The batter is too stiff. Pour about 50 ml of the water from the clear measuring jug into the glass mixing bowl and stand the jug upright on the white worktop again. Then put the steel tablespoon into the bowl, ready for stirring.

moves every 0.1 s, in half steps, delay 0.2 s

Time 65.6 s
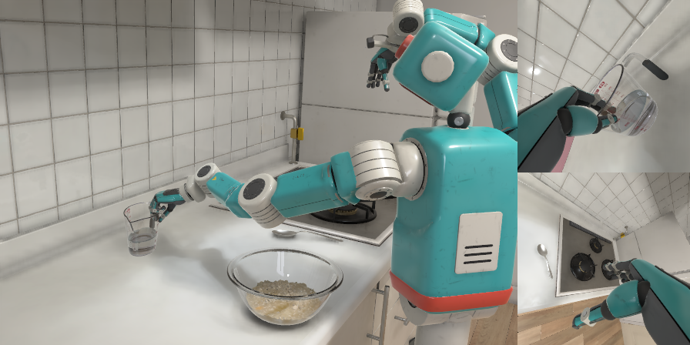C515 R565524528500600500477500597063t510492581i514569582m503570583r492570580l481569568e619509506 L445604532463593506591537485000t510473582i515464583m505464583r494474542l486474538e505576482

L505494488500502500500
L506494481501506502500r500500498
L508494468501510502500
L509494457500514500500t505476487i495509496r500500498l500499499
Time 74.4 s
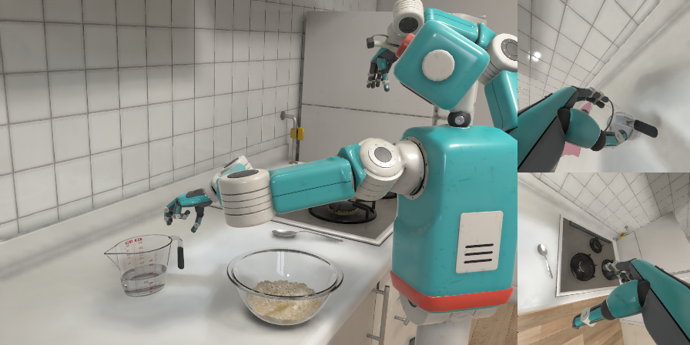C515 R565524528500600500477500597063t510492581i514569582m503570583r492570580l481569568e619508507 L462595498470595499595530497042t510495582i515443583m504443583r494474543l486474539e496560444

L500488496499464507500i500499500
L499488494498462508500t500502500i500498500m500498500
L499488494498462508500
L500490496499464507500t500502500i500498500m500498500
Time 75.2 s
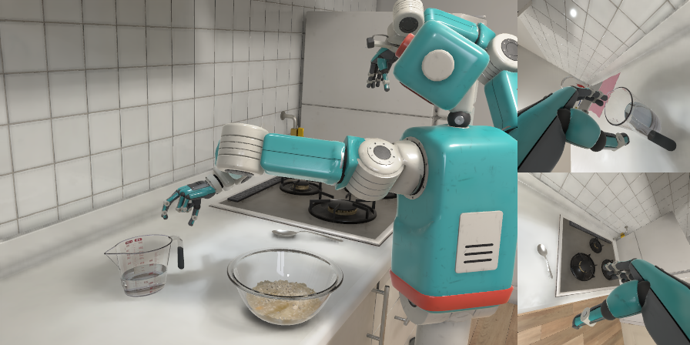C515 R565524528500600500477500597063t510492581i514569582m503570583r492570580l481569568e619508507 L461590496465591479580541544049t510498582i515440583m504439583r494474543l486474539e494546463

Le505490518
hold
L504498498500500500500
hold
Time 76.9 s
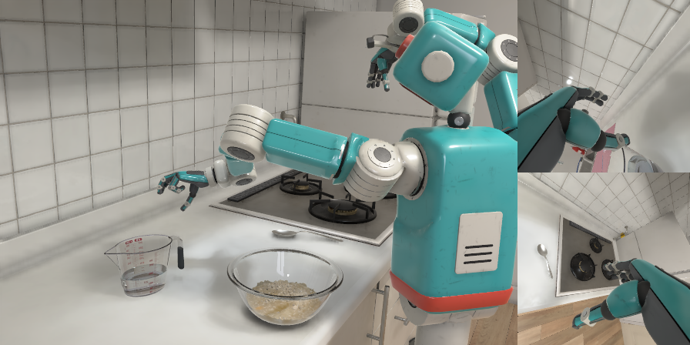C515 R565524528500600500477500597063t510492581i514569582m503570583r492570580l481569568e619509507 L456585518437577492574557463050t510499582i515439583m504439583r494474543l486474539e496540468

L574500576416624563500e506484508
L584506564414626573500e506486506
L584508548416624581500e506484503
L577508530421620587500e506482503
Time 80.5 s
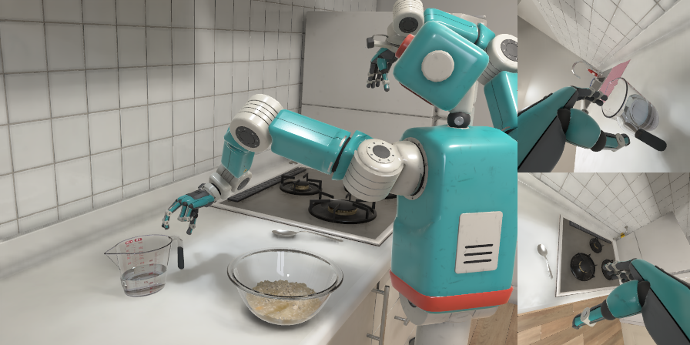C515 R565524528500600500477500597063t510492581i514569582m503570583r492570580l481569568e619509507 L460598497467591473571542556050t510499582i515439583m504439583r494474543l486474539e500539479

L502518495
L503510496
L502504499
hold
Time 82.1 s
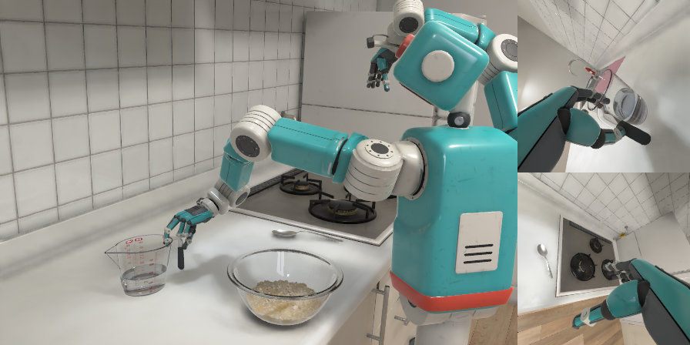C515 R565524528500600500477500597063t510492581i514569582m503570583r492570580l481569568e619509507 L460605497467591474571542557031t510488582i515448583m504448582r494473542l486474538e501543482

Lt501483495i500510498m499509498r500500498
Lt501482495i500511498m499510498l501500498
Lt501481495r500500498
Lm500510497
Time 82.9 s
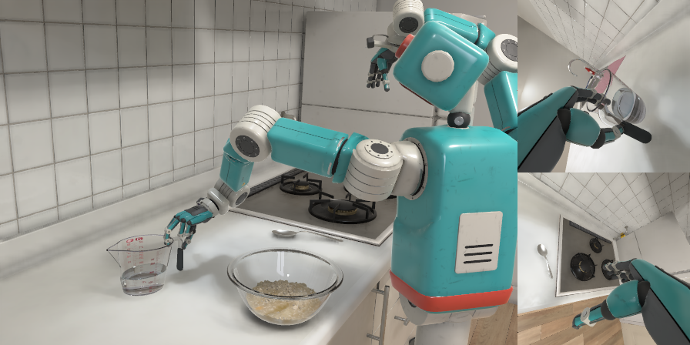C515 R565524528500600500477500597063t510492581i514569582m503570583r492570580l481569568e619509507 L460605496467591474571542557030t510488582i515448583m505448583r494474538l487474535e500543482

Lt502478494l500499499
Lt502477493m499511497
Lr499499499
L504490498m499512496
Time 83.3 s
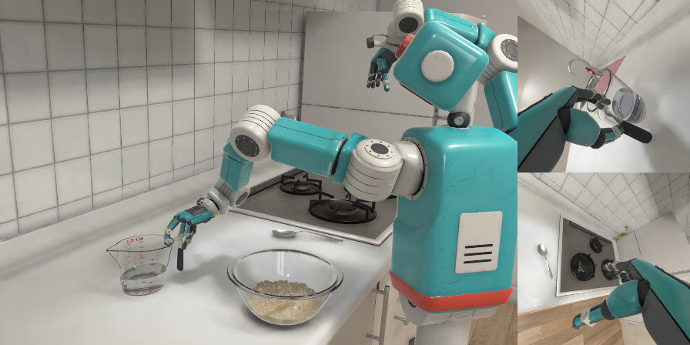C515 R565524528500600500477500597063t510492581i514569582m503570583r492570580l481569568e619509507 L460605496468591474571541557030t510488582i515449583m505449583r494473538l486474534e500543481

L504482500
L507466501
L510452502
L511448503
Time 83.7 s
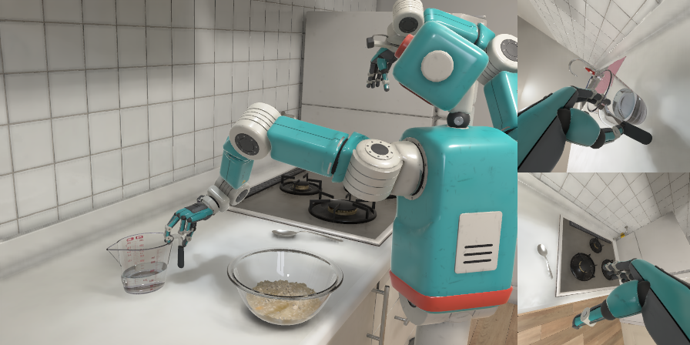C515 R565524528500600500477500597063t510492581i514569582m503570583r492570580l481569568e619509507 L460603496468591474571541557030t509488582i515449583m504449583r493472537l486473534e500542481

L510456502
L507472501
L504486498
hold
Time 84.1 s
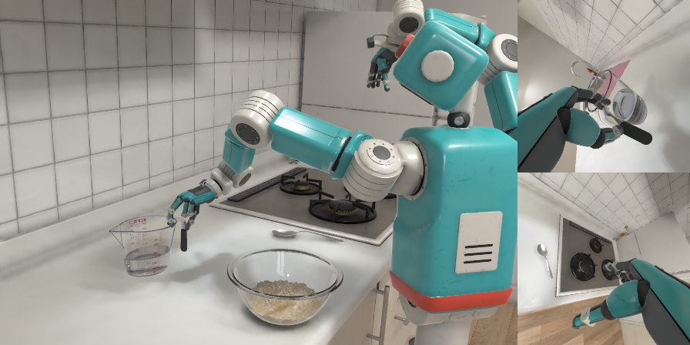C515 R565524528500600500477500597063t510492581i514569582m503570583r492570580l481569568e619509507 L462594497468591475571541557030t509488582i515449583m504449583r493472537l486473534e501536478

hold
hold
L511492499501496502500
L518486500503492501500
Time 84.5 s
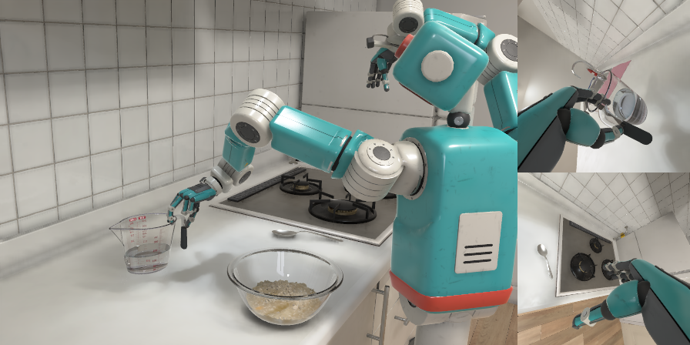C515 R565524528500600500477500597063t510492581i514569582m503570583r492570580l481569568e619509507 L461593497468591474571541557030t509488582i515449583m504449583r493472537l486473534e501536478

L528478501508488498500t504476492l500499500
L538472500512482496500
L548464502513474495500
L556458502517470493500t502477493i499513497
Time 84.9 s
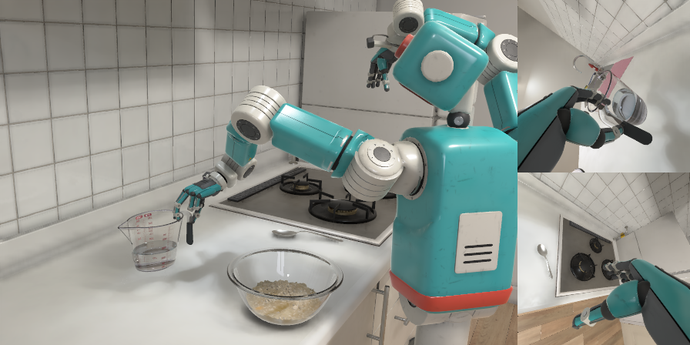C515 R565524528500600500477500597063t510492581i514569582m503570583r492570580l481569568e619509507 L465590498471593476568538563030t510488582i515449583m504449583r493472537l486473534e501534477

L560456502518470495500
L560456502518470495500
L560454502517468493500
L560454502519468492500e514472497
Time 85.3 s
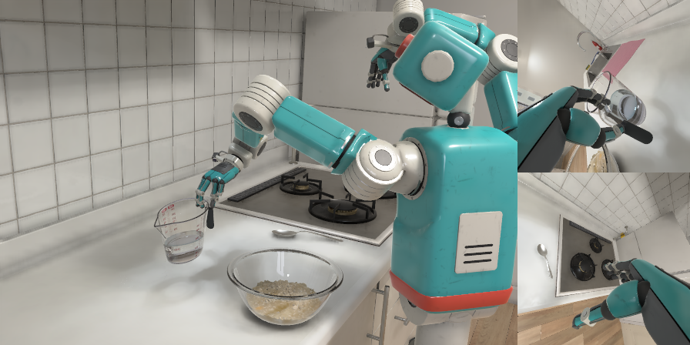C515 R565524528500600500477500597063t510492581i514569582m503570583r492570580l481569568e619509507 L477583499479596483554526580030t511488582i515449583m504449583r493472537l486472534e502529475

L560456502519470492500
L560458502519470492500
L562462501517468493500
L564468502517468493500
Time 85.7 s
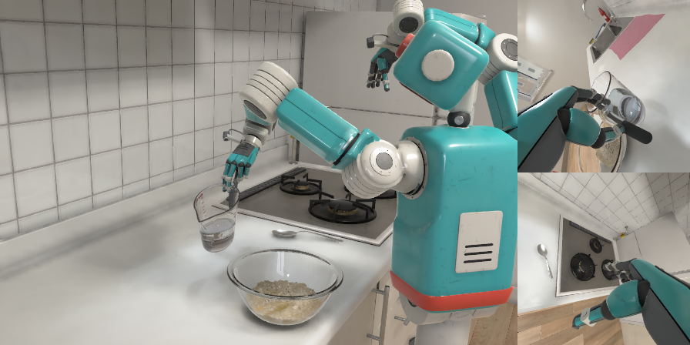C515 R565524528500600500477500597063t510492581i514569582m503570583r492570580l481569568e619508507 L489574501488599493536511593030t511488582i515449583m504449583r493472537l486472534e505523472

L567478503519470492500t500477492i500513497
L567486503519470492500
L562492501515472494500
L553498501512478496500e503500501
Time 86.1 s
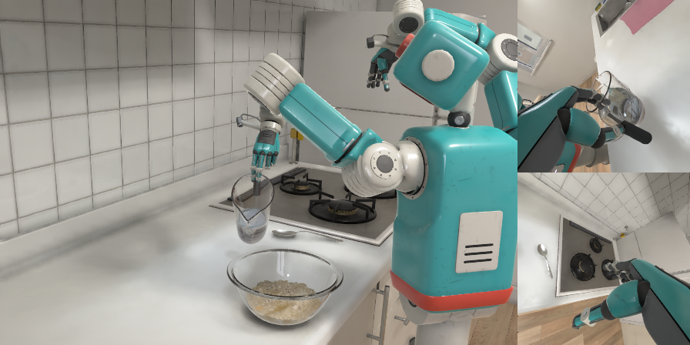C515 R565524528500600500477500597063t510492581i514569582m503570583r492570580l481569568e619508507 L504568502494600506511495599030t509488582i516449583m504449583r493472537l486472534e507519470

L539498502510484497500
L525498500505490497500
L512498498t504477493i499512497
L507498496
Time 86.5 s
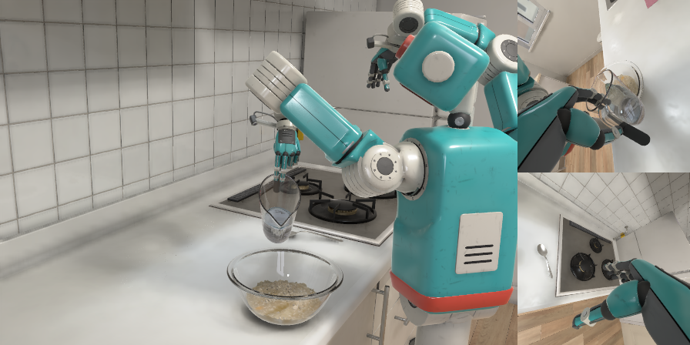C515 R565524528500600500477500597063t510492581i514569582m503570583r492570580l481569568e619509506 L512568503495599512499488599030t508488582i516449583m505449583r493472537l486472534e507519469

L503498496500500500500
hold
hold
hold
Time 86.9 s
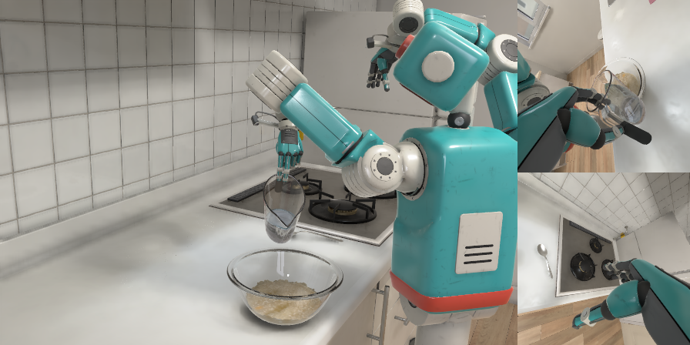C515 R565524528500600500477500597063t510492581i514569582m503570583r492570580l481569568e619509506 L513568503496599513498487599030t510488582i516449583m505449583r493472537l486472534e507519469

hold
L504498498
hold
hold
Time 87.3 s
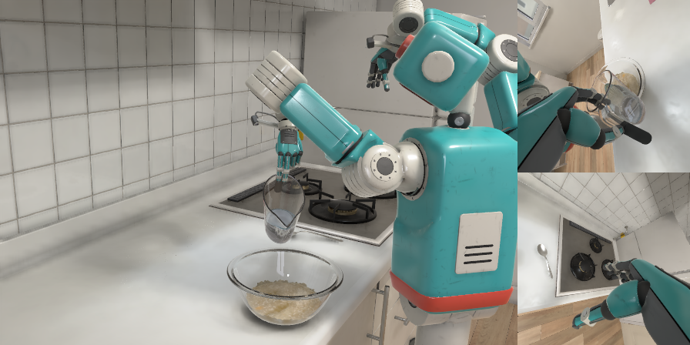C515 R565524528500600500477500597063t510492581i514569582m503570583r492570580l481569568e619509506 L513568503496599513498487599030t510488582i516449583m505449583r493472537l486472534e507519469

hold
hold
hold
hold
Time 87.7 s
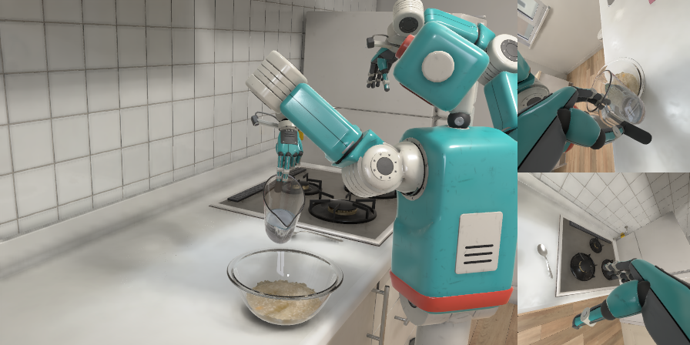C515 R565524528500600500477500597063t510492581i514569582m503570583r492570580l481569568e619509506 L513568503496599513498487599030t510488582i516449583m505449583r493472537l486472534e507519469

hold
hold
hold
hold
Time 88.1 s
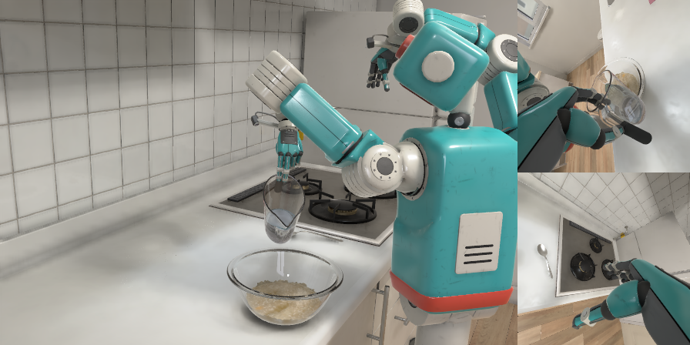C515 R565524528500600500477500597063t510492581i514569582m503570583r492570580l481569568e619509506 L513568503496599513498487599030t510488582i516449583m505449583r493472537l486472534e507519469

hold
hold
hold
hold
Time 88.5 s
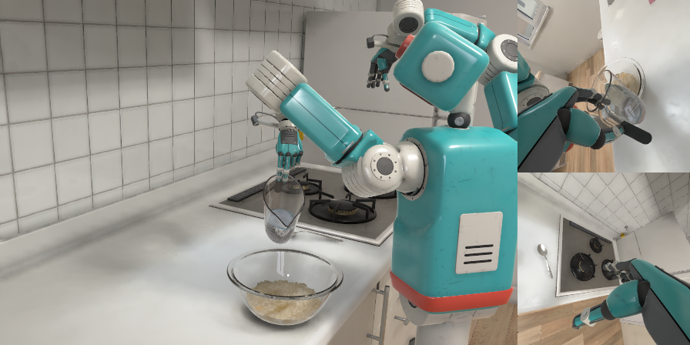C515 R565524528500600500477500597063t510492581i514569582m503570583r492570580l481569568e619509506 L513568503496599513498487599030t510488582i516449583m505449583r493472537l486472534e507519469

L502490495513500500500
L502484492530500500500
L504484482532500501500
L503486476529500503500
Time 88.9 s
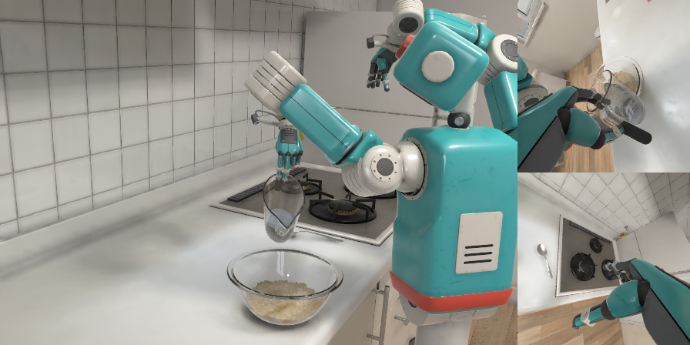C515 R565524529500600500477500597063t510492581i514569582m503570583r492570580l481569568e619509506 L513567503496597522498477597030t510488582i516449583m505449583r493472537l486472534e506519464

L503490476524500503500
L505494479521500500500
L505496484516500501500
L504498486512500501500
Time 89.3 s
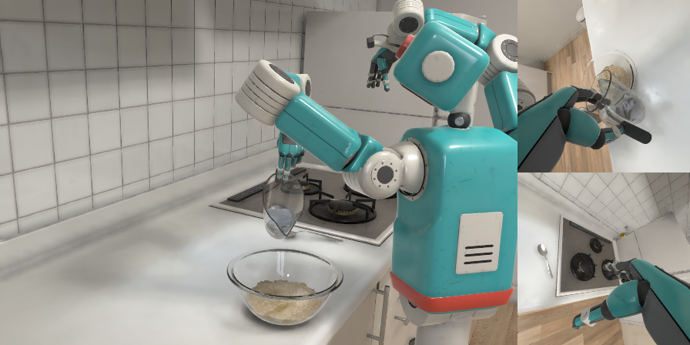C515 R565524528500600500477500597063t510492581i514569582m503570583r492570580l481569568e619509506 L513565499494592539498461592030t510488582i516449583m505449583r493472537l486472534e503522456

L503498489510500502500
L503498489507500501500
L502498492504500500500
L503498494503500501500
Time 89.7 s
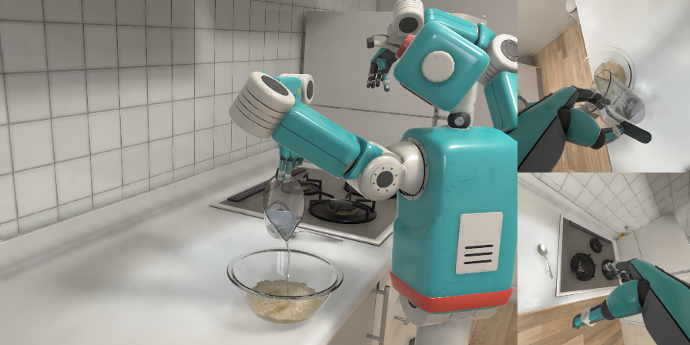C515 R565524528500600500477500597063t510492581i514569582m503570583r492570580l481569568e619509507 L513565497494588547498453588030t510488582i516449583m505449583r493472537l486472534e501526450

L503496494503500501500
hold
L503498496
L503498496502500499500
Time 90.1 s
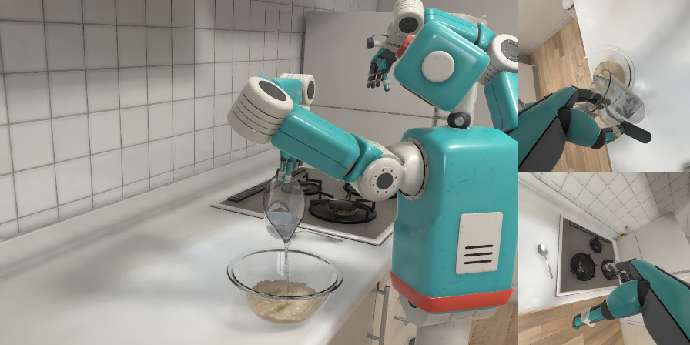C515 R565524528500600500477500597063t510492581i514569582m503570583r492570580l481569568e619509507 L513565497494587549498451587030t510488582i516449583m505449583r493472537l486472534e500528448

hold
L502498495503500501500
hold
hold
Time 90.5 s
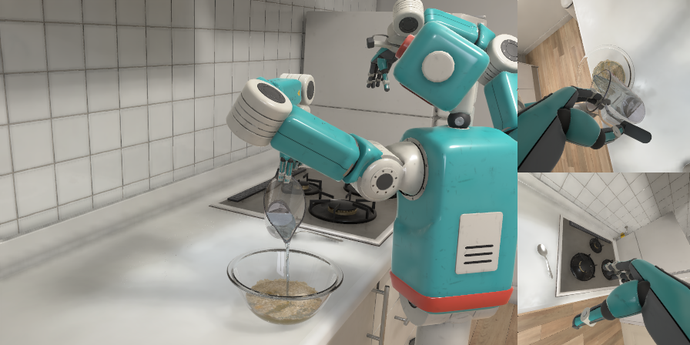C515 R565524528500600500477500597063t510492581i514569582m503570583r492570580l481569568e619509507 L513565496494586550498449586030t510488582i516449583m505449583r493472537l486472534e500529448

L504498495
L503498494503500501500
hold
hold
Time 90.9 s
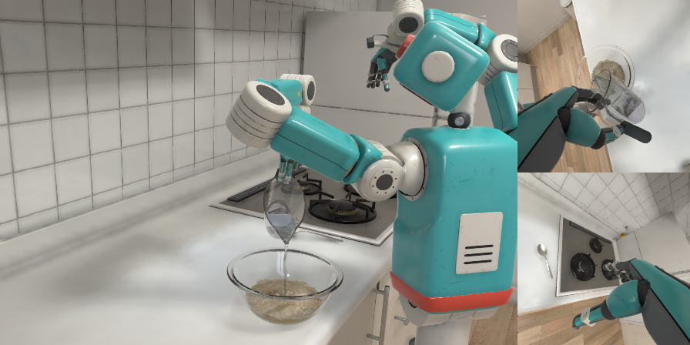C515 R565524528500600500477500597063t510492581i514569582m503570583r492570580l481569568e619509507 L513565496494586551498449586030t510488582i516449583m505449583r493472537l486472534e500529447

L503498501497500499500
L503496505491500500500
L502498512484500499500
L501498520479500500500
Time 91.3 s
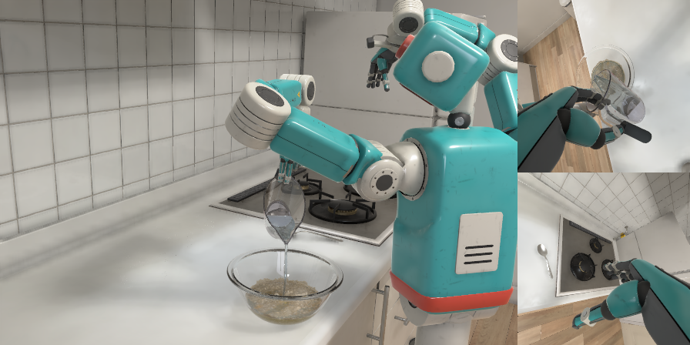C515 R565524528500600500477500597063t510492581i514569582m503570583r492570580l481569568e619509507 L513565496494587549498450587030t510488582i516449583m505449583r493472537l486472534e500528448

L501500524474500498500
L501502524470500498500
L502504521472500499500
L502506517477500499500
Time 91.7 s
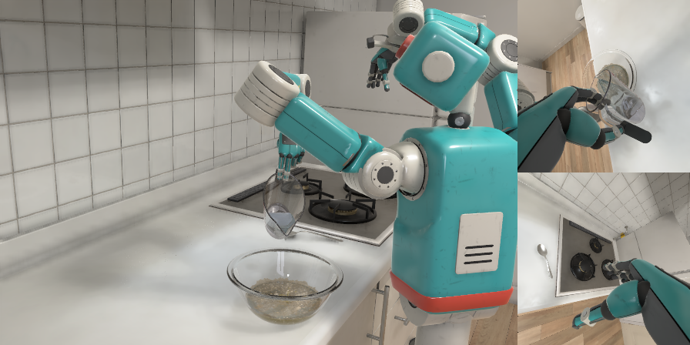C515 R565524529500600500477500597063t510492581i514569582m503570583r492570580l481569568e619509507 L513566501495594533498467594030t510488582i516449583m505449583r493472537l486472534e504521459

L502506512479500500500
L503504510479500500500
L503502505
L503500501496500500500
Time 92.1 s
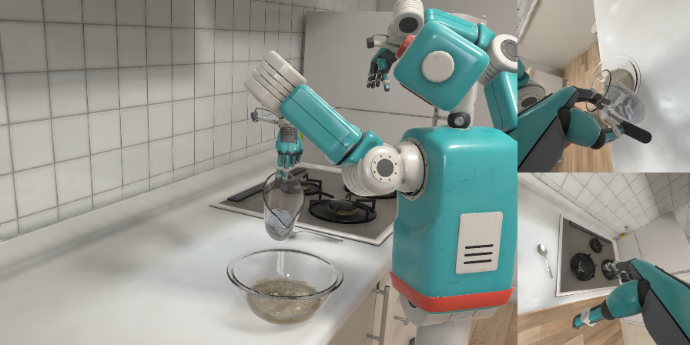C515 R565524528500600500477500597063t510492581i514569582m503570583r492570580l481569568e619509506 L513567504496598517498483598030t510488582i516449583m505449583r493472537l486472534e507518468

hold
hold
hold
hold
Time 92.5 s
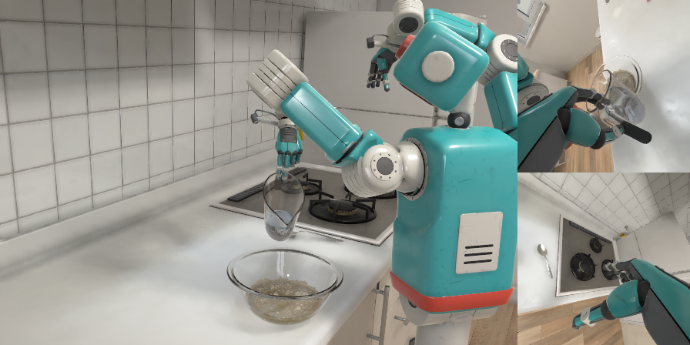C515 R565524528500600500477500597063t510492581i514569582m503570583r492570580l481569568e619509506 L513568505496599515498485599030t510488582i516449583m505449583r493472537l486472534e508518469

hold
hold
hold
hold
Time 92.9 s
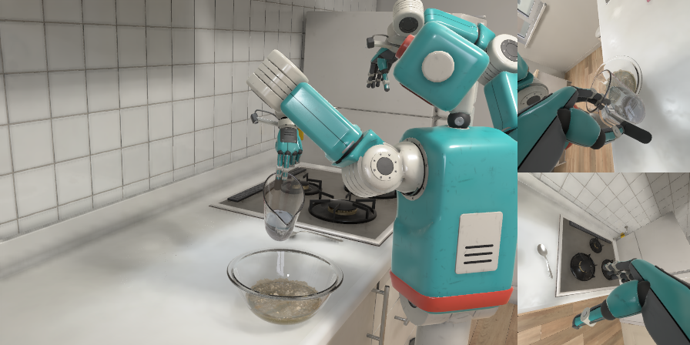C515 R565524528500600500477500597063t510492581i514569582m503570583r492570580l481569568e619509506 L513568505496599515498485599030t510488582i516449583m505449583r493472537l486472534e508518469

hold
hold
hold
hold
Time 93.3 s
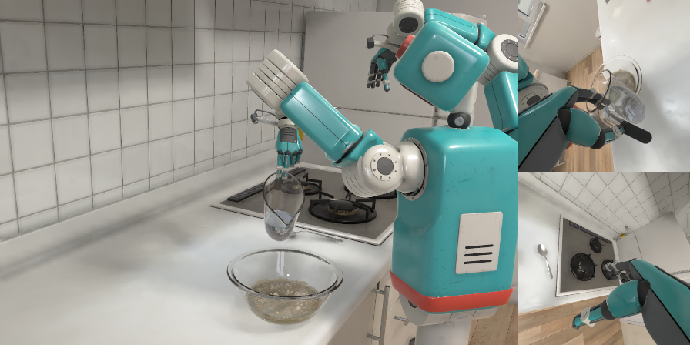C515 R565524528500600500477500597063t510492581i514569582m503570583r492570580l481569568e619509506 L513568505496599515498485599030t510488582i516449583m505449583r493472537l486472534e508518469

hold
hold
hold
hold
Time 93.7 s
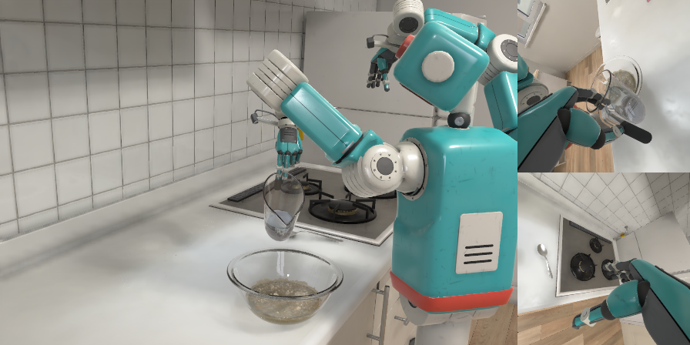C515 R565524528500600500477500597063t510492581i514569582m503570583r492570580l481569568e619509506 L513568505496599515498485599030t510488582i516449583m505449583r493472537l486472534e508518469

hold
L494496497498504501500
L484496495494508501500
L468498492490514503500
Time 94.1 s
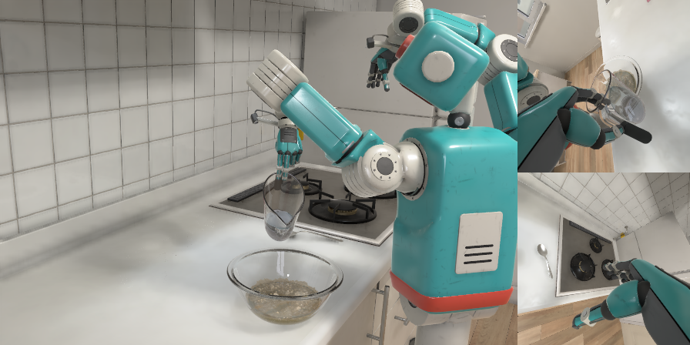C515 R565524528500600500477500597063t510492581i514569582m503570583r492570580l481569568e619509506 L512568505496599515498485599030t510488582i516449583m505449583r493472537l486472534e508518469

L454498490488522507500
L443502490486528507500
L437508488484530508500
L437518488483532507500e494510510
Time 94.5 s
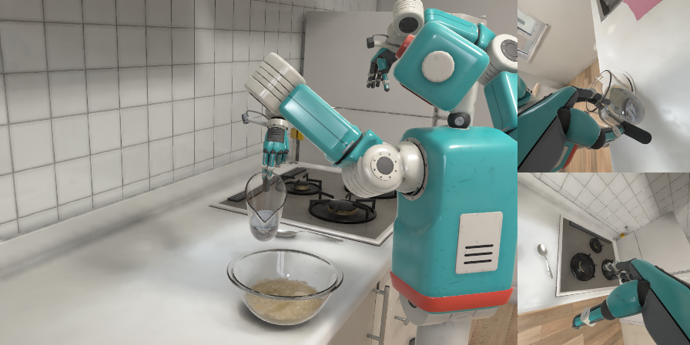C515 R565524528500600500477500597063t510492581i514569582m503570583r492570580l481569568e619509506 L504568503495599509511492599030t510488582i516449583m504449583r493472537l486472534e507520469

L440528489481532508500e497508515
L442536488482532509500e495514516
L444542489482532509500
L444544489482532509500t502477493i500511498m499512495
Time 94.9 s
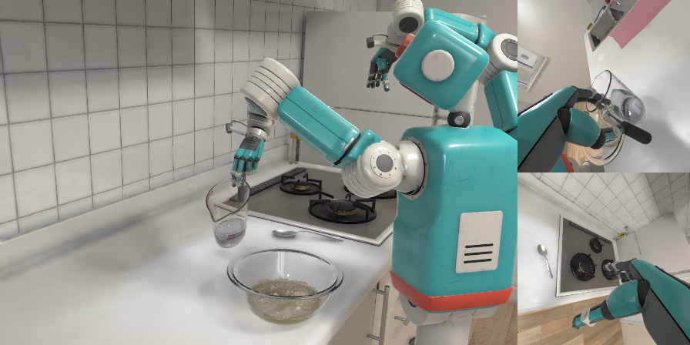C515 R565524528500600500477500597063t510492581i514569582m503570583r492570580l481569568e619508507 L490573501491600498533505594030t510488582i516449583m504449583r493472537l486472534e505522470

L444544489482532509500
L446544488484532508500
L447544490484534508500
L445544491481534508500
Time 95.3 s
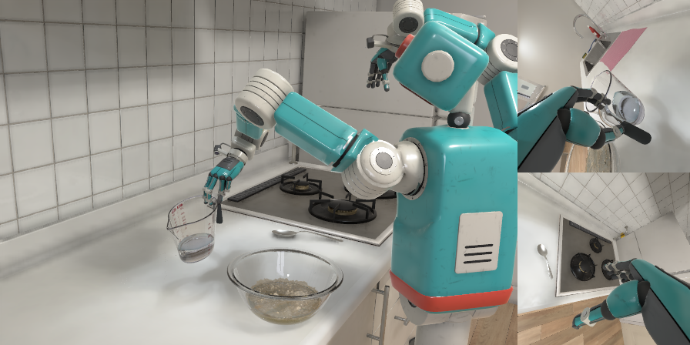C515 R565524528500600500477500597063t510492581i514569582m503570583r492570580l481569568e619509507 L476584499482598488556520581030t510488582i516449583m504449582r493472537l486472534e502528473

L447544490481532508500
L453544489486528507500
L461544491488524507500
L474542493491516505500
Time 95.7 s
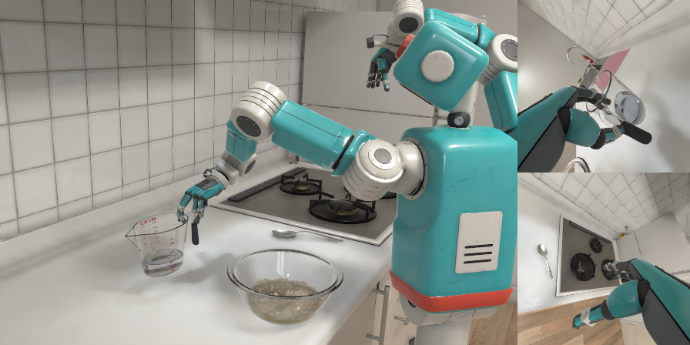C515 R565524528500600500477500597063t510492581i514569582m503570583r492570580l481569568e619509507 L464594497474595481571532563030t510488582i516449583m504449582r493472537l486472534e501534476

L486538496496510505500
L496528497
L503518496
L505510497
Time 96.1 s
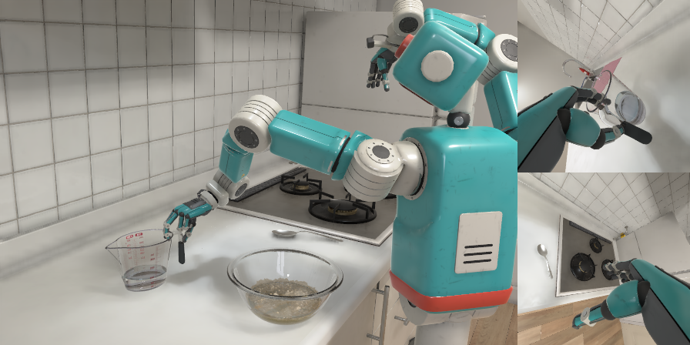C515 R565524528500600500477500597063t510492581i514569582m503570583r492570580l481569568e619509507 L460603496470593480575536555030t510488582i516449583m504449582r493472537l486472534e500539479

L504504498
hold
hold
L503498496t501482496i500509499m499509498
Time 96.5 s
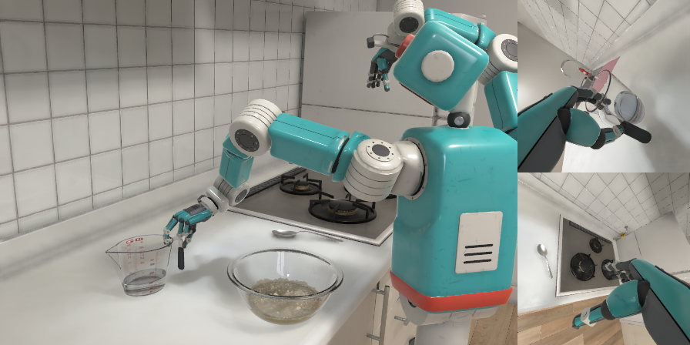C515 R565524528500600500477500597063t510492581i514569582m503570583r492570580l481569568e619509507 L460604496470593480575536555030t510488582i516449583m504449582r493472537l486472534e500540480

Lt500494499i500503499m500503499
Lt500501500i500499500m500499500
Lt500503500i500497500m500497500
Lt500505500i500495500m500495500
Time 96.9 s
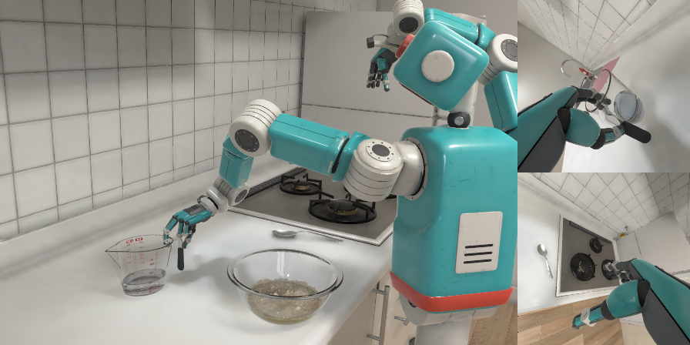C515 R565524528500600500477500597063t510492581i514569582m503570583r492570580l481569568e619509507 L460604496470593480575536555031t510489582i516449583m505449582r493472537l486472534e500540480

Lt500510500i500491500m500491500r500500502l500501502
Lt500507500i500491500m499490500r500501502l500502502
Lt500504500i500497500m499496500r500501505l500501504
L504496498i500501500m500501500r500500503l500500502
